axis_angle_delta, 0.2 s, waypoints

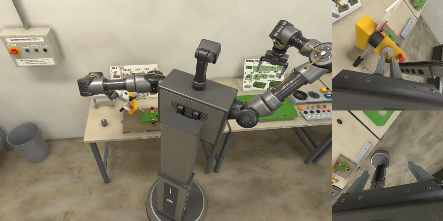R 409 -285 652, 0 0 -100, 0 -100 0, 110. L 156 585 244, 41 -58 -70, -51 -79 35, 15. Base. Camera -748 -230 1341, 63 32 -71, 47 -88 3

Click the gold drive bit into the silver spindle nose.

right position: 0.0 0.0 0.0
left position: 0.3 -0.5 -0.5; gripper: 0.8
base: 0.0 0.0 0.0
